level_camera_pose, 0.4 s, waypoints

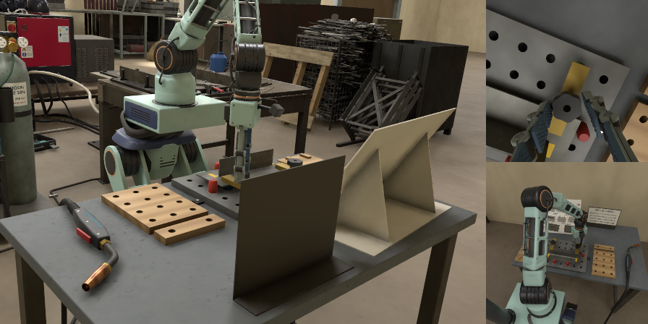R 24 404 1187, 0 100 0, -20 0 -98, 49. Base. Camera 488, 2 31 95, 100 -7 0
R506601547500600500480500402049 B500500500

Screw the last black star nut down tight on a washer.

R506601547500600500564500423049
